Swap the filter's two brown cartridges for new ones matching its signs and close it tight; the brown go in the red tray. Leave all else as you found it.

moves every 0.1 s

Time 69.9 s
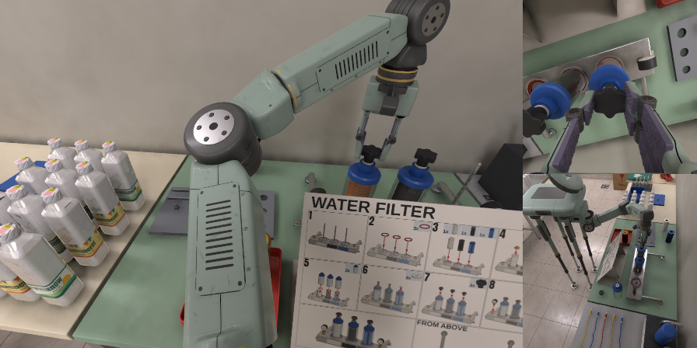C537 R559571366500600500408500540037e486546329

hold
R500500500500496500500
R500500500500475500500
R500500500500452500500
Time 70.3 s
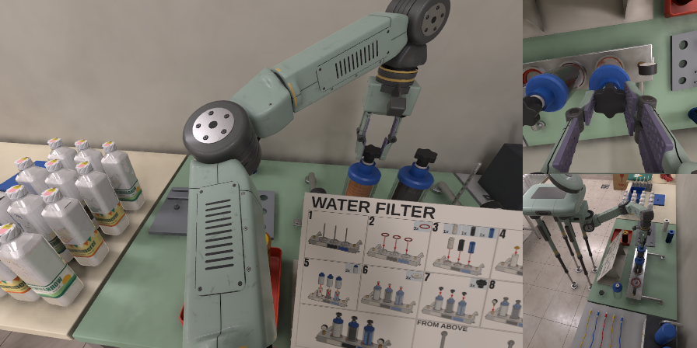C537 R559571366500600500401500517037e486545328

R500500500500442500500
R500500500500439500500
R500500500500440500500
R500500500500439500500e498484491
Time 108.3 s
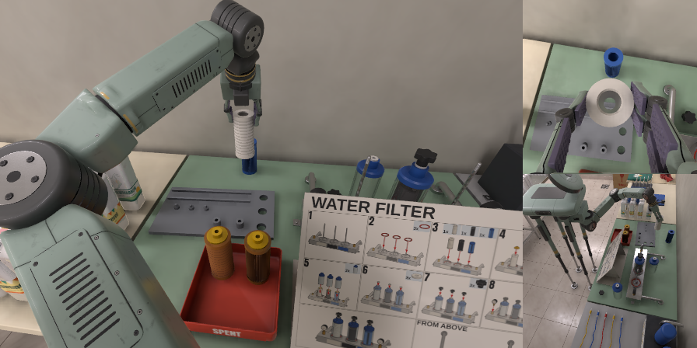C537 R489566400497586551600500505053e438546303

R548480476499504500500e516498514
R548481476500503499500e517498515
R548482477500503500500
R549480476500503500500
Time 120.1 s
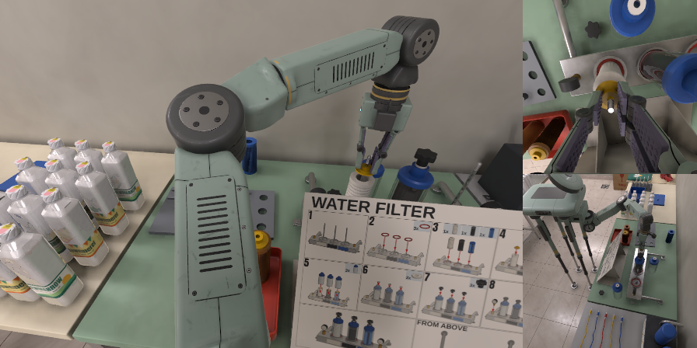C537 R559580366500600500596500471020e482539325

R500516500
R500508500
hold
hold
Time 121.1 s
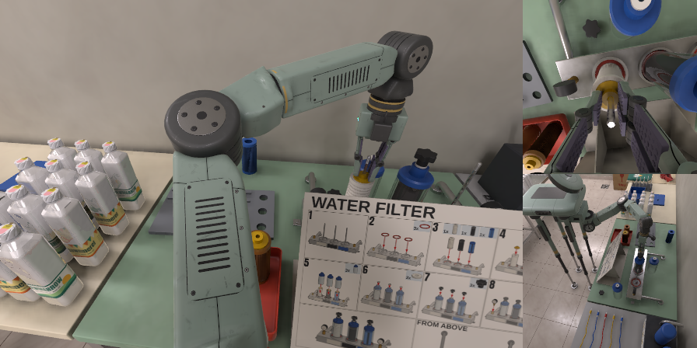C537 R559584366500600500596500471023e481541325

hold
hold
R500494500
R500479500
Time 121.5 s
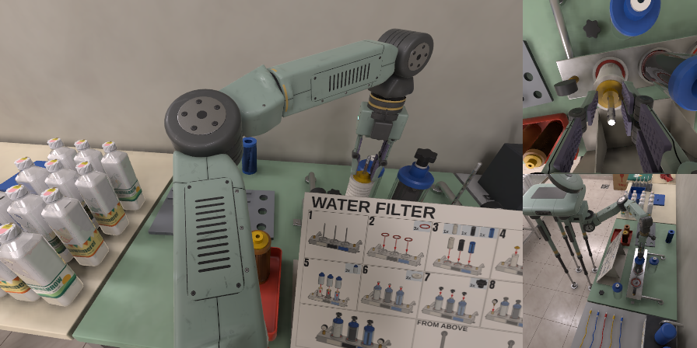C537 R559582366500600500596500471032e481540325

R500466500
R501460502
R504468506502500498522
R510486513504500496500e508504504
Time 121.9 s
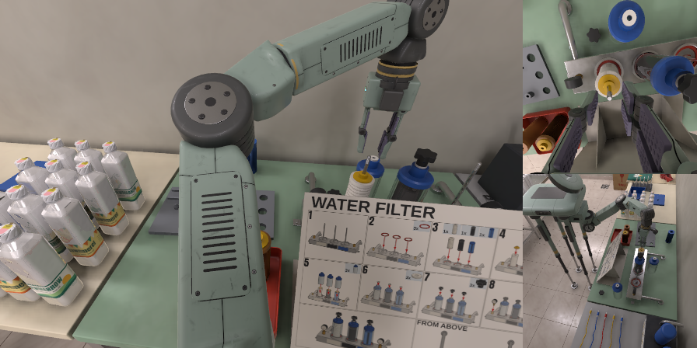C537 R560568368502600502596498471033e485535323

R515504521507500495500e506516510
R520520529510500494500
R523527533513500494500
R523529534515500496500e506522512
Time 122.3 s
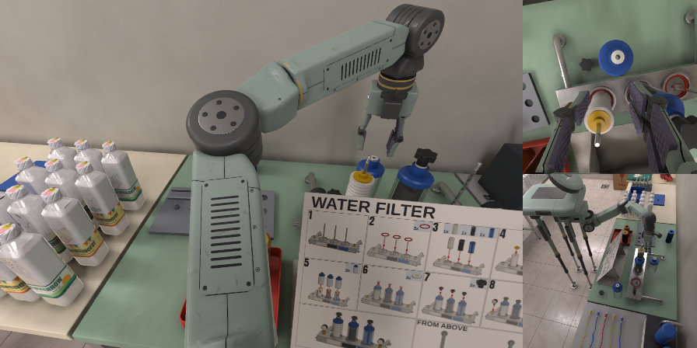C537 R569576381510598517595496471054e487541327

R522528533515499498500e509524512
R519523527513499499500
R513515518509500500500
R506507508505500500500
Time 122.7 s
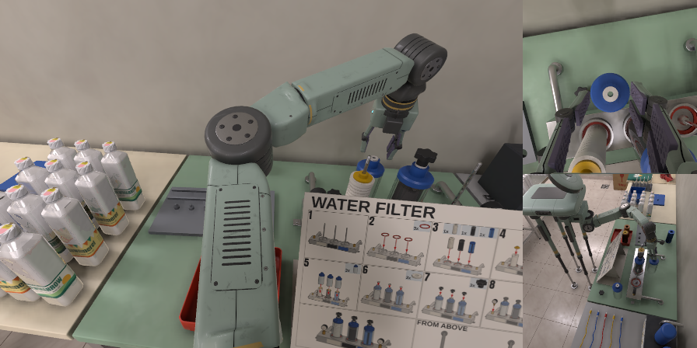C537 R576584390510594532596499471054e491548330

hold
R500500501501500500500
R500500500
R500503500
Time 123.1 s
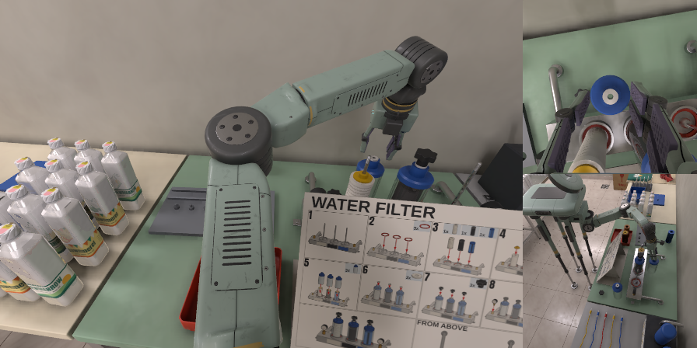C537 R576585391510594533596500471054e491548330

R500512500
R501519501
R500520500
R500516500
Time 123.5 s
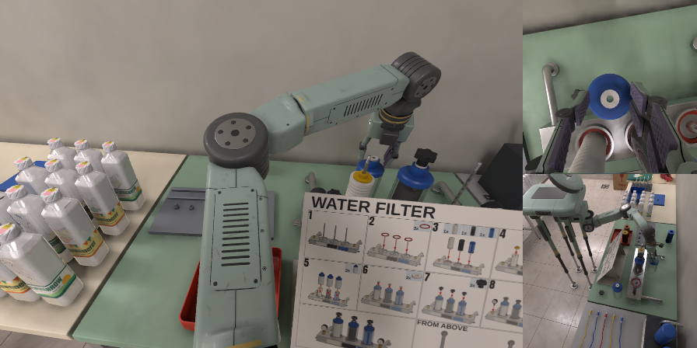C537 R576592391510594533596500471054e490551331

R500508500
hold
hold
R500500500500500500470
hold
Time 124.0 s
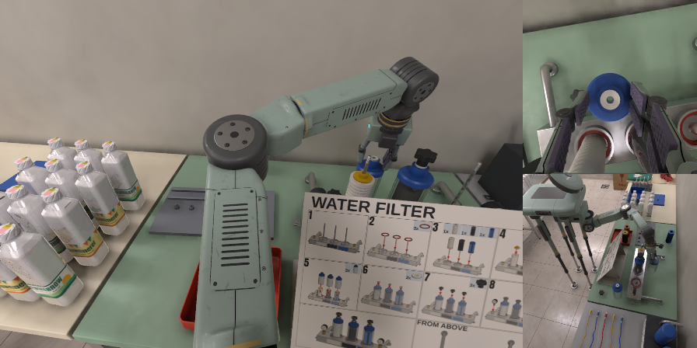C537 R576593391510594533596500471052e490552332

hold
hold
hold
hold
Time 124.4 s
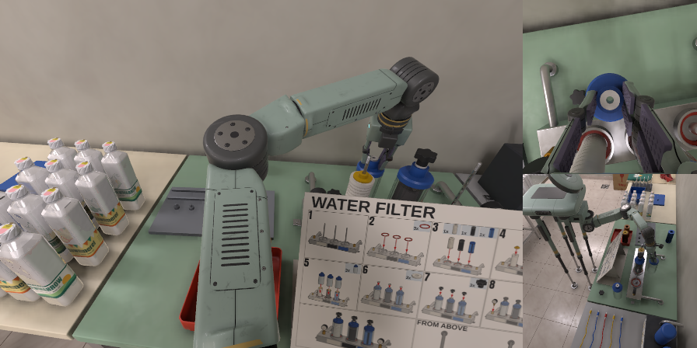C537 R576593391510594533596500471033e490552332

hold
hold
R500493500
R500478500
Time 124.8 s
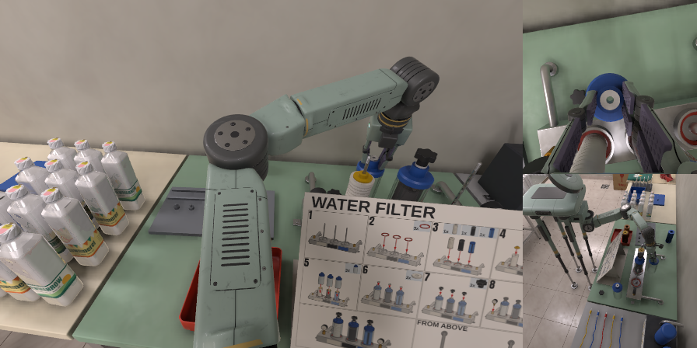C537 R576592391510594533596500471033e490551331

R500463500
R500453500
R500451500
R500450499
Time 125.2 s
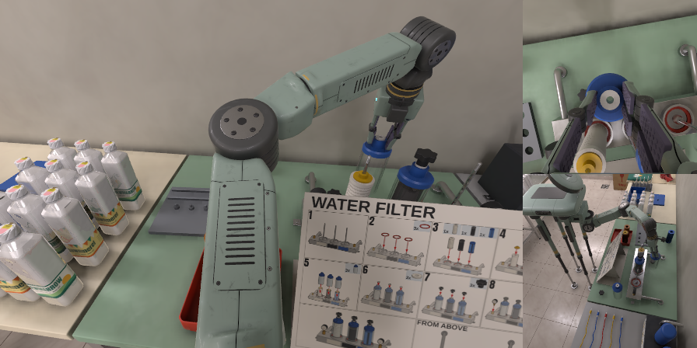C537 R576574391510594533596500471033e494544329

R500451499
R500449499
R499452497
R499453493
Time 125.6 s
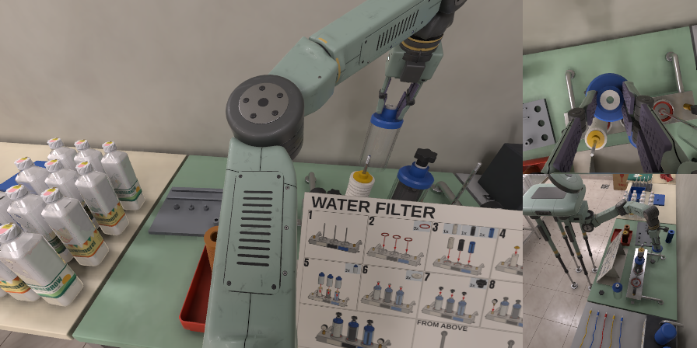C537 R576553390510594532596500471033e502535324

R497453486
R495457478e507487491
R490461473e500493496
R486467469e492496498
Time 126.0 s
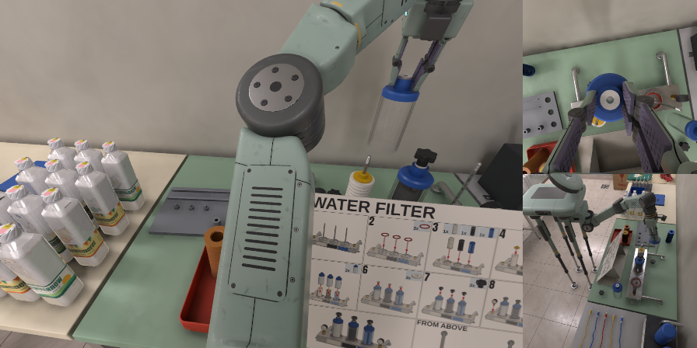C537 R573535382510594533596500471033e505529320

R480474468e483497499
R476483470
R474495474
R477511481
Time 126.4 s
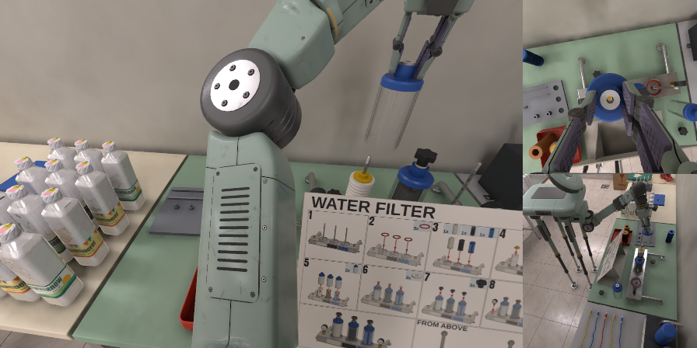C537 R564527369510594534596500471033e495528319

R483526488
R491539494
R496547497
R498550499
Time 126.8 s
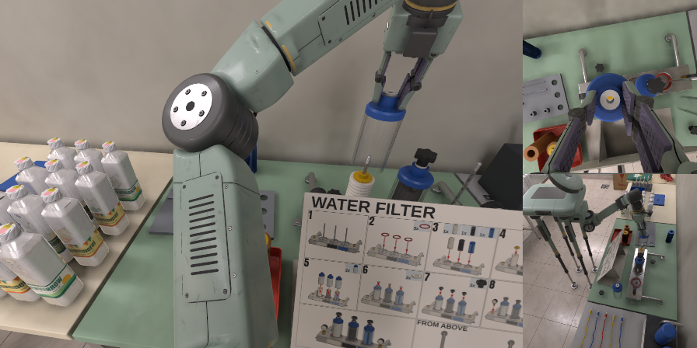C537 R560542365510594534596500471033e482536323

R499549500e483529511
R499548500e485528510
R500544499e488525508
R500537499e490518505
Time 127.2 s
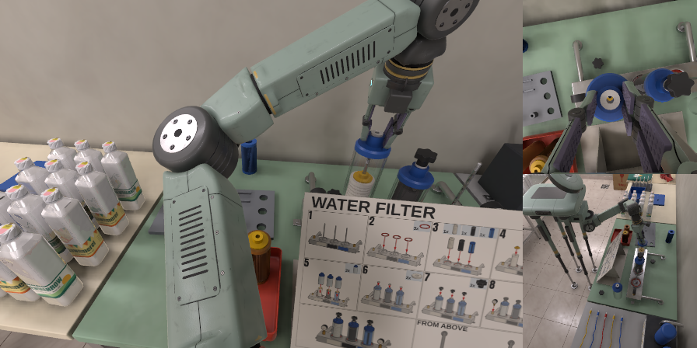C537 R559563365510594533596500471033e475548327

R500525499e491507500
R499512500e496500499
Re499499499
hold
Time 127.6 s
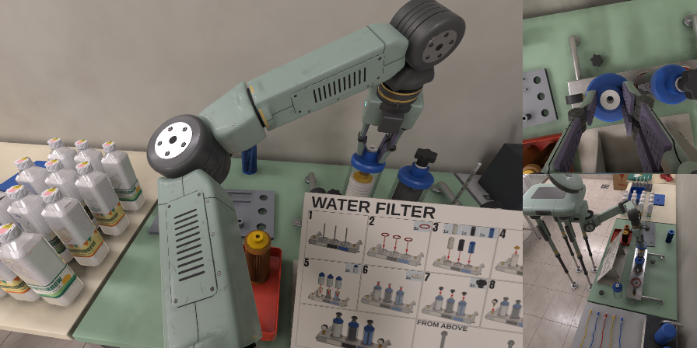C537 R559570365510594533596500471033e473550327

hold
R500503500
R500508500
R500510500
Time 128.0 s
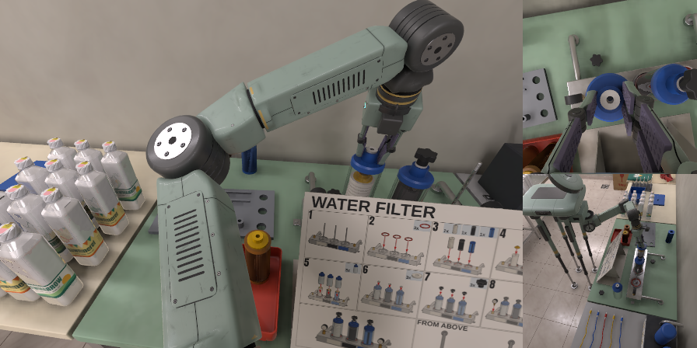C537 R559571365510594533596500471033e472550327

R500509500
R500508500
R500508500
R500509500
